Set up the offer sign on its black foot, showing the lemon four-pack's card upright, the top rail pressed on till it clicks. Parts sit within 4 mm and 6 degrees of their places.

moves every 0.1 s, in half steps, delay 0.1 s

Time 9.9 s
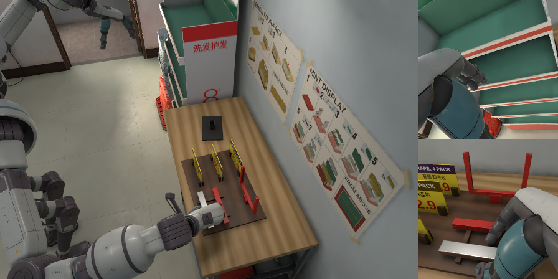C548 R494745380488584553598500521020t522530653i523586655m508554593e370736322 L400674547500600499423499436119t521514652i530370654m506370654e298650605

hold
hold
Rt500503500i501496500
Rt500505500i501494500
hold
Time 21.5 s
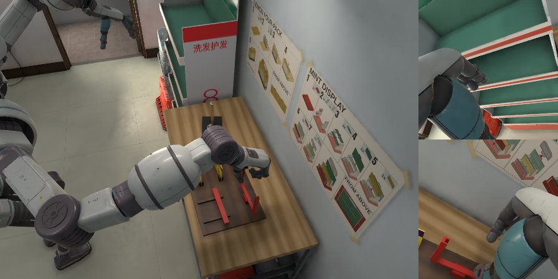C548 R532712394501600501597499523025t522527653i522589654m509555593e406684339 L400674547500600499423499436119t521514652i530370654m506370654e298650605

R503546503t500502500i500499500
R503578503t500512498i501490499m500500499
R502596501t500501500i500499500m499500500
R501606498t500501500i500500501
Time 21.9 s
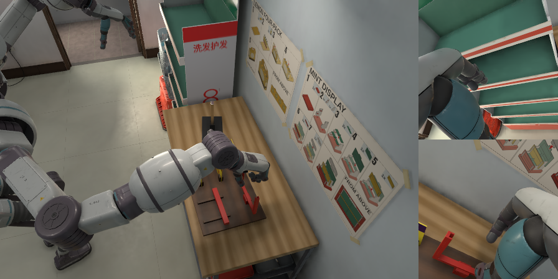C548 R532723394501600501597499523016t522533653i523584654m509555592e405687338 L400674547500600499423499436119t521514652i530370654m506370654e298650605

R500600497t500496501i500502501m500500501
R498580499
R499556502
R499534502
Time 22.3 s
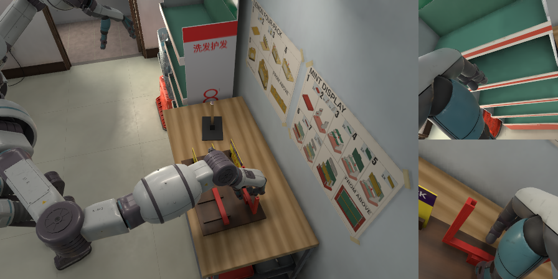C548 R532742394501600501597499523019t521531653i523586655m509555593e404690336 L400674547500600499423499436119t521514652i530370654m506370654e298650605

R500520500
hold
R500502500
hold
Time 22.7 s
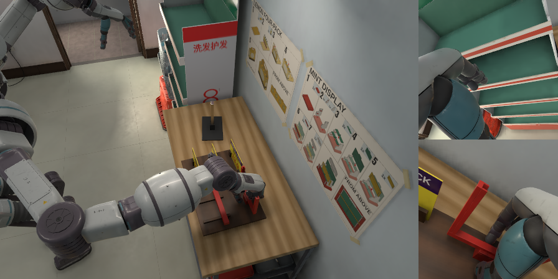C548 R532746394501600501597499523019t521531653i523586655m509555593e404691336 L400674547500600499423499436119t521514652i530370654m506370654e298650605

hold
R500500500t500505500i500495500
Rt500506500i500494500
Rt500506500i501494500
Rt500505500i501493500
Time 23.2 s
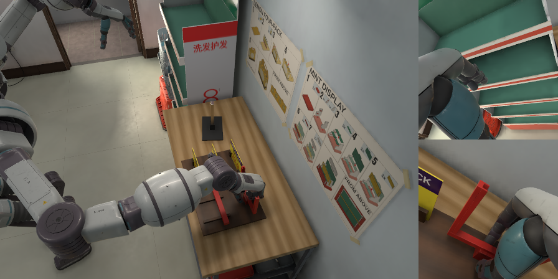C548 R532746394501600501597499523011t522536653i523580655m509555593e404691336 L400674547500600499423499436119t521514652i530370654m506370654e298650605

Rt500505500i501494500
Rt500505500i501494500
Rt500507498i501492498m500500499
Rt502523492i504476491m500500497
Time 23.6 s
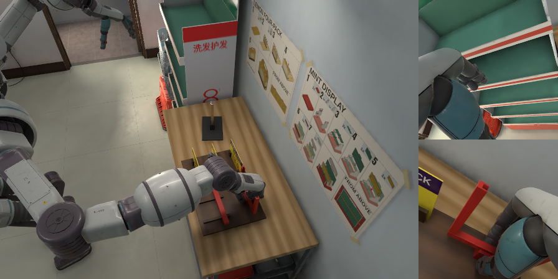C548 R532746394501600501597499523006t522539654i524576656m509555593e404691336 L400674547500600499423499436119t521514652i530370654m506370654e298650605

Rt504537484i507463482m500499496
Rt506542480i508459478m500500496
R500488500t506542480i508458478m500500496
R500468500m500500496
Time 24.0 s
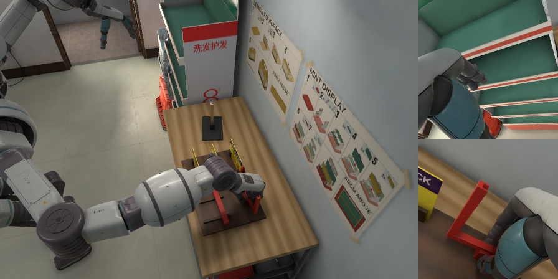C548 R532745394501600501597499523003t521541653i524575655m509555588e404691336 L400674547500600499423499436119t521514652i530370654m506370654e298650605

R499440504500502500500m500500496
R496414507500506500500m500500496
R492402525500506500500
R484406547500506500500t507541481m500500496
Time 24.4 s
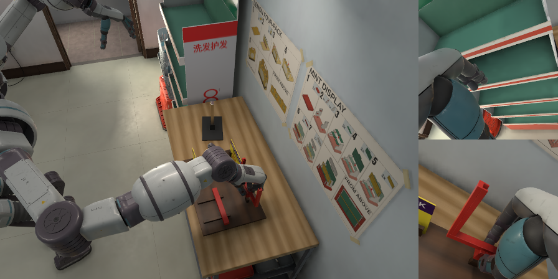C548 R532729396501600502598498520003t521541653i524575655m509555583e404688337 L400674547500600499423499436119t521514652i530370654m506370654e298650605

R476422569499508502500
R472436583499508502500
R470450592497508500500m500501498e521472525
R469458597500508500500e523472529
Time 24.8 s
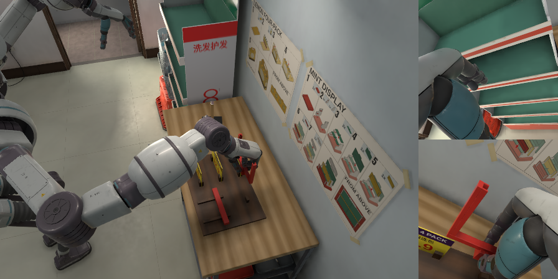C548 R527717410501600501599499515003t521541653i524575655m509555580e407683340 L400674547500600499423499436119t521514652i530370654m506370654e298650605

R468466601500508500500e525460536
R467466602500506500500e523456538
R465470601500506500500
R465474604500506500500
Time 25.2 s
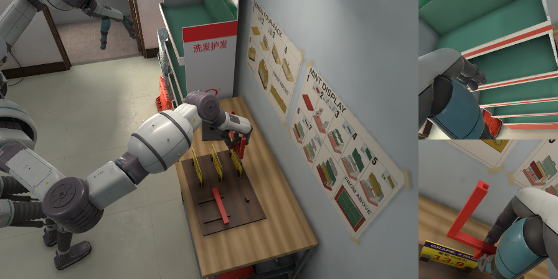C548 R519709433502600501600498509004t521541653i524575655m509556579e412673348 L400674547500600499423499436119t521514652i530370654m506370654e298650605

R467478602499508502500
R467478602499508502500
R467480602502506501500
R465482604502506501500e522460558
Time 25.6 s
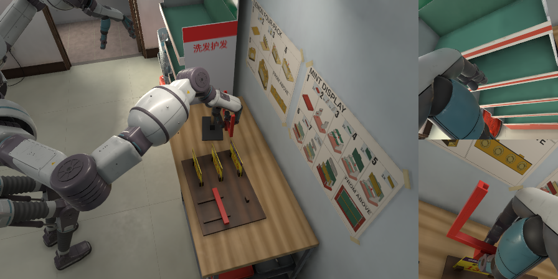C548 R512704454501600500600499504004t521541653i524575655m509556579e418663360 L400674547500600499423499436119t521514652i530370654m506370654e298650605

R464486603500506500500e524462565
R465488604500508500500
R467492602500508500500
R467496602500506500500
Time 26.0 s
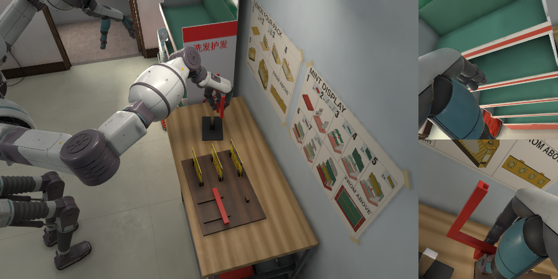C548 R505702476501600500600499498004t521541653i524575655m509556579e422654374 L400674547500600499423499436119t521514652i530370654m506370654e298650605

R470504587500506500500
R479512560
R489516532501502498500t508541481
R498516512
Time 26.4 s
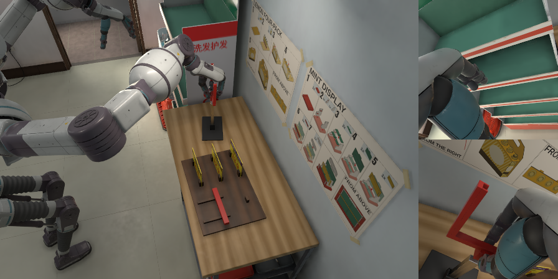C548 R500704490502600500600498495004t521541653i524575655m509556579e425649385 L400674548500600499423499436119t521514652i530370654m506370654e298650605

R500512500
hold
hold
hold
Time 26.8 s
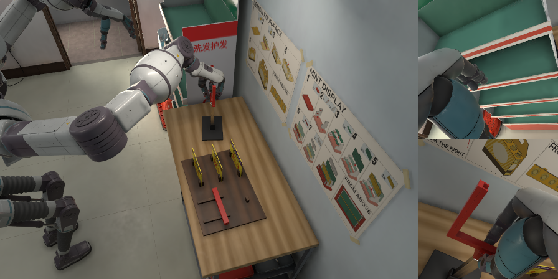C548 R500706490502600500600498495004t521541653i524575655m509556579e425650385 L400674547500600499423499436119t521514652i530370654m506370654e298650605

R500500500500502500500
R500504497e503508500
R500506497501504498500
R499508494501504498500
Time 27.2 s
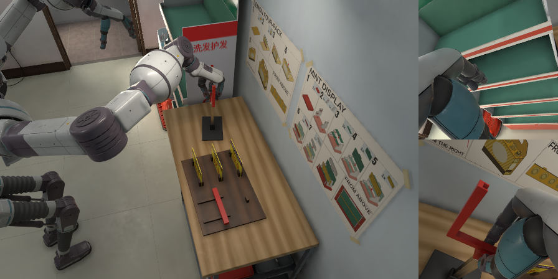C548 R500706489502600500600498493004t521541653i524575655m509556579e425651385 L400674547500600499423499436119t521514652i530370654m506370654e298650605

R500506497500504497500
R500510497500504497500
R498510499
R498510499
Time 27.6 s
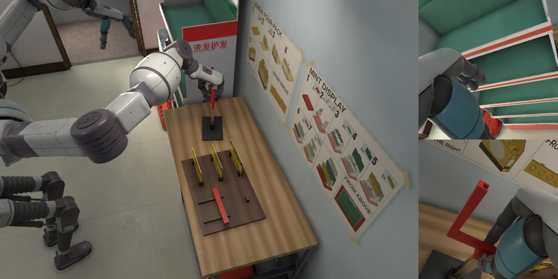C548 R500708489504600501599496491004t521541653i524575655m509556579e425651384 L400674547500600499423499436119t521514652i530370654m506370654e298650605

R500510500
R500512500
R500510500
R500510500
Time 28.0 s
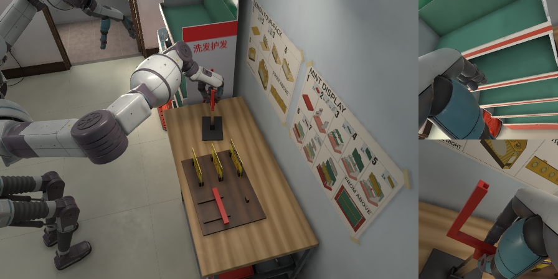C548 R500710489504600501599496491004t521541653i524575655m509556579e426652384 L400674547500600499423499436119t521514652i530370654m506370654e298650605

R500510500
R500512500t509542481
R500510500
R500510500
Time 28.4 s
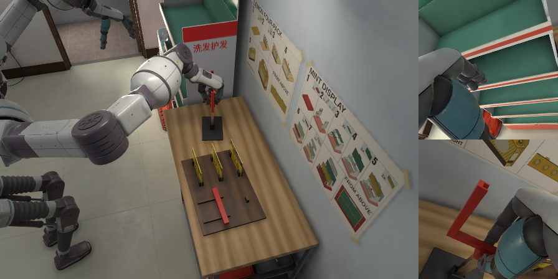C548 R500713489504600501599496491004t522541653i524575655m509556579e426653384 L400674547500600499423499436119t521514652i530370654m506370654e298650605

R500510500
R500510500
R500508500
hold
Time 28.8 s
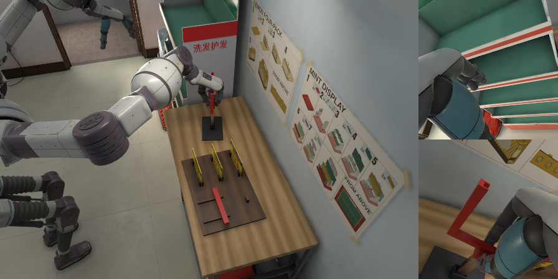C548 R500714489504600501599496491004t523541653i524575655m509556579e426653384 L400674547500600499423499436119t521514652i530370654m506370654e298650605

hold
Rt504524492i504476491
Rt500502499i500498499
Rt500499500i499500500
Ri499500500
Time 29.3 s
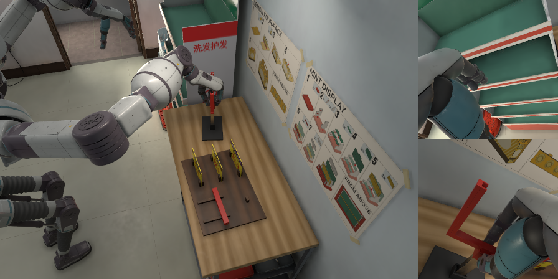C548 R500714489504600501599496491006t522540653i525576655m509556579e426653384 L400674547500600499423499436119t521514652i530370654m506370654e298650605

Rt501500500i500500499
R500500500t501500500
Rt500496500i500504500
R500496500t499492500i499508500m500498504
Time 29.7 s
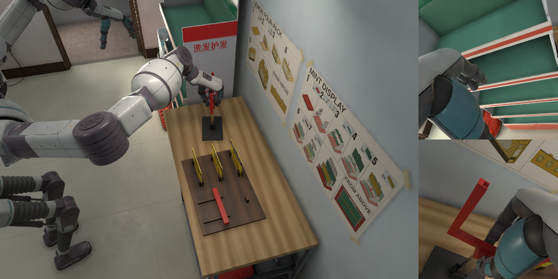C548 R500714489504600501599496491008t523538653i524578655m509556579e426653384 L400674547500600499423499436119t521514652i530370654m506370654e298650605

R500476500t499489500i498511500m500500507
R500450500t499492500m500500507
R498420499500498497500t500496500i499504500m500500508
R498400493500496497500m500500507e488476493
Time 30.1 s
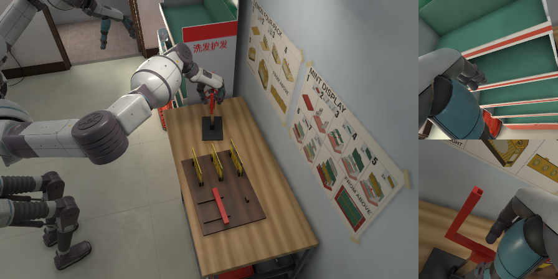C548 R500708489504600501600496491024t521528653i522588655m509555586e425650384 L400674547500600499423499436119t521514652i530370654m506370654e298650605

R500390482500496497500m500500503
R503392466500494497500m500500503
R503408443500494497500
R506430421501494498500t500501500
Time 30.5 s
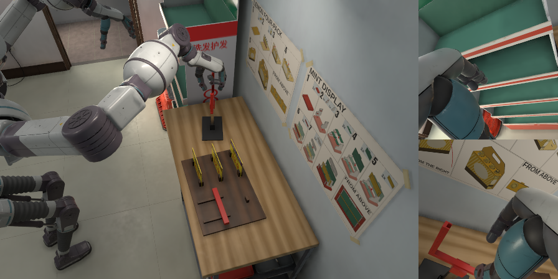C548 R501686484506600501600494495024t522527653i522589655m509554592e421646379 L400674547500600499423499436119t521514652i530370654m506370654e298650605

R508470403501494498500
R507506394500494497500e479556412
R507538394500496497500
R508558403500496497500
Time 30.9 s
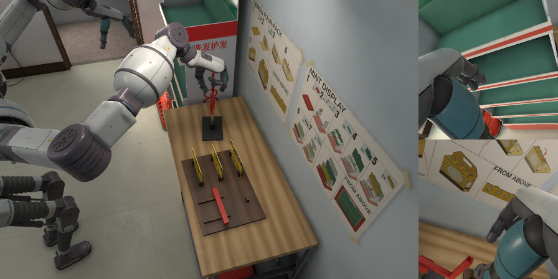C548 R502681464509600502600491499023t522528653i522589655m509554593e416656361 L400674547500600499423499436119t521514652i530370654m506370654e298650605

R506572411500494497500
R504580417498494499500
R504584423500494497500
R506588427500494497500
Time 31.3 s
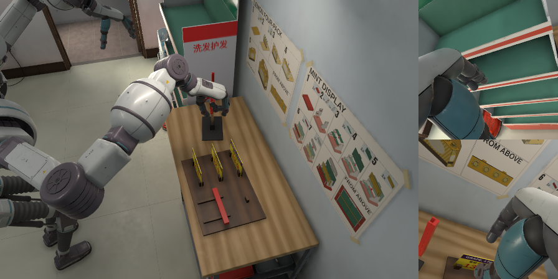C548 R503696446511599502599489503023t522528653i522589655m509554593e410672346 L400674547500600499423499436119t521514652i530370654m506370654e298650605

R505592431500494497500
R503588440
R502576454501496498500
R502556470
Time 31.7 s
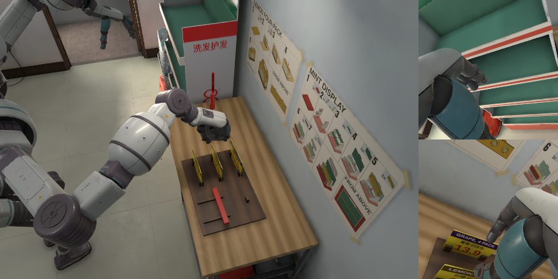C548 R504712433512599503599488506023t522528653i522589655m509554593e405685338 L400674547500600499423499436119t521514652i530370654m506370654e298650605

R502534486498498499500
R500518497
R499508502
hold
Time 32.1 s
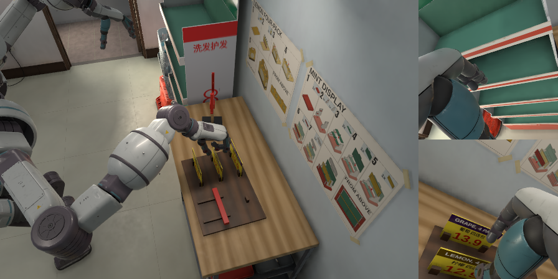C548 R504721429513599503599487508023t522528653i522589655m509554593e402691335 L400674547500600499423499436119t521514652i530370654m506370654e298650605

hold
hold
hold
R502516504t500502500i500498500
R502534507t500505500i501494500
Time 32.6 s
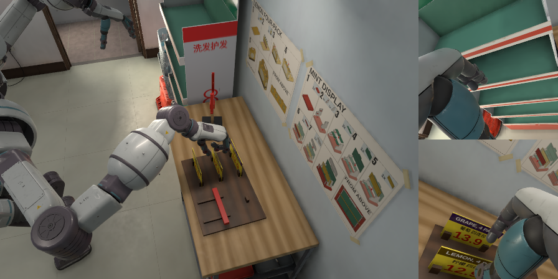C548 R504721429513599503599487508023t522528653i522589655m509554593e402691335 L400674547500600499423499436119t521514652i530370654m506370654e298650605

R502544504t500508500i501491500
R500542500t500510500i501494500
R498530499t500504500i501494500 L500500500
R500518500t499503500i500495500
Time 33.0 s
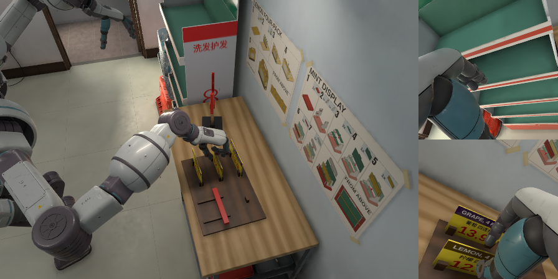C548 R504729430513599502599487508010t522537653i523581655m509554593e402692334 L400674547500600499423499436119t521514652i530370654m506370654e298650605

Rt500503499i501495499
R500502500t501517495i502484495m500500497
Rt500502500i500499500m499500500
Rt501505499i501494499m500500499
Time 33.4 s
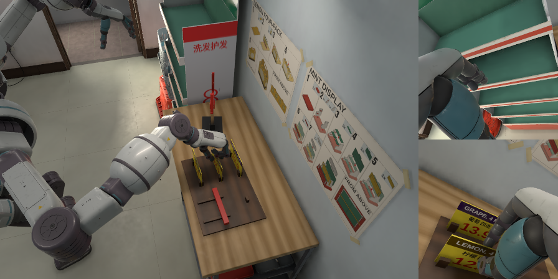C548 R504731430513599503599487508001t522542652i524573653m509554592e402692334 L400674547500600499423499436119t521514652i530370654m506370654e298650605

Rt501509497i502491497m500500496
Rt501512496i502487496m500500496
Rt499493502i499508502m500500502
Rt499498501i499503501m500500503
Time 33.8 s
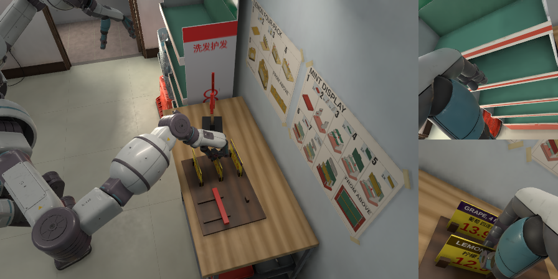C548 R504731430513599503599487508000t522548651i525566652m509554588e402692334 L400674547500600499423499436119t521514652i530370654m506370654e298650605

Rt501505499i501496499m500500499
Rt501513496i502488496m500500496
Ri502489496
Ri501491497m500500496
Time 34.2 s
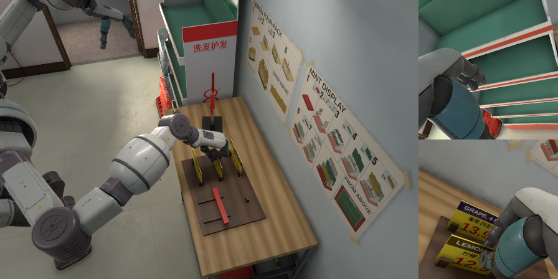C548 R504731430513599503599487508000t522549651i525567653m509554588e402692334 L400674547500600499423499436119t521514652i530370654m506370654e298650605

R500496500m500500496
R500478500m500500496
R500454500t501510497m500500496
R499426502502502501500m500500496
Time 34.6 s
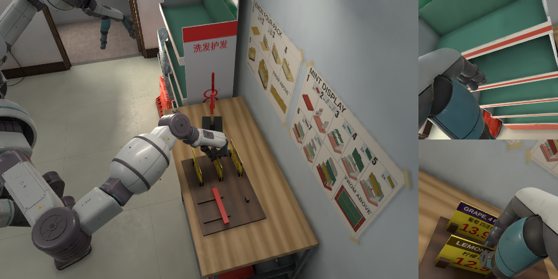C548 R504729430513599503599487508000t522549651i525566653m509554584e402692334 L400674547500600499423499436119t521514652i530370654m506370654e298650605

R499404504502506501500
R499390507502508501500i502490497m500501497
R499390510502508501500
R500392516503508500500e519450527
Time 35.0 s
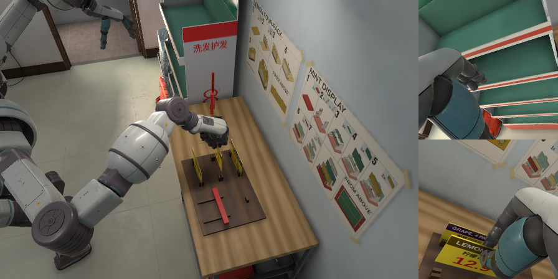C548 R504711431513599504599487504000t522549651i525566653m509555580e404686337 L400674547500600499423499436119t521514652i530370654m506370654e298650605

R498392522503508500500t501511497i501489496e520448529
R497394529502508501500e522440536
R497394534500508500500
R497400544500508500500t502513496i502489496
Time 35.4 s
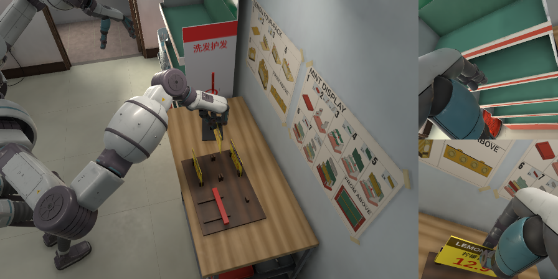C548 R504686436513599505599488498000t522549652i525566653m509555578e409671345 L400674547500600499423499436119t521514652i530370654m506370654e298650605

R496404554502508501500
R495412566503508500500
R493422577501508498500
R493438590501508498500i502487495
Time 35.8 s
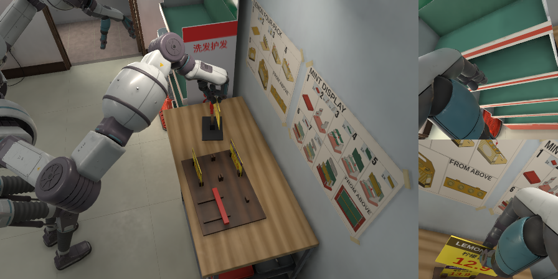C548 R503667448513599505599488492000t522550652i525566654m509555578e413654357 L400674547500600499423499436119t521514652i530370654m506370654e298650605

R493452599503510500500
R494472604503510500500e520444582
R493486606503508500500
R493506606503506500500
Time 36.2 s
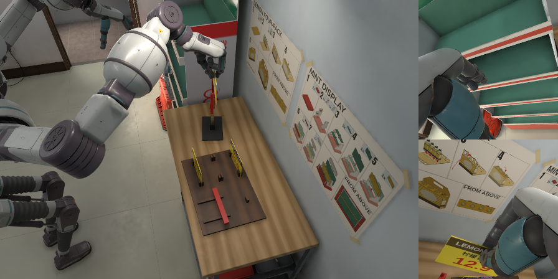C548 R502658468513599506598488485000t522549652i525566654m509555578e417642374 L400674547500600499423499436119t521514652i530370654m506370654e298650605

R493516599503506500500
R494524576501506498500
R496522549501504498500
R499520523
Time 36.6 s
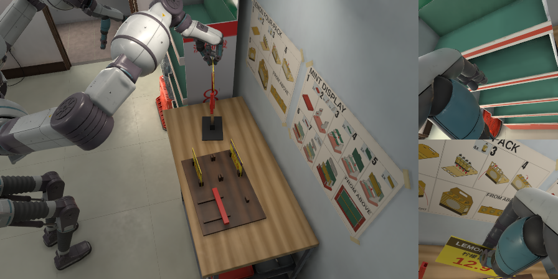C548 R500662487513599506597488481000t522549652i525566654m509555578e419637386 L400674548500600499423499436119t521514652i530370654m506370654e298650605

R501514506
hold
hold
hold
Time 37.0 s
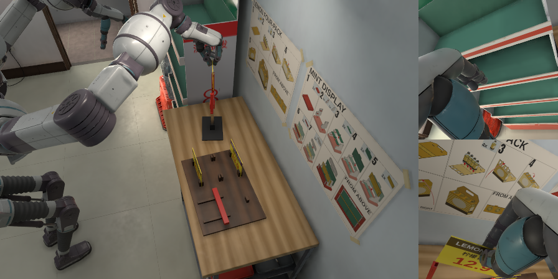C548 R500664488513599507597488480000t522549652i525566654m509555578e419637387 L400674547500600499423499436119t521514652i530370654m506370654e298650605

hold
R500502500502502501500
R501506498500506503500
R501510498500508503500
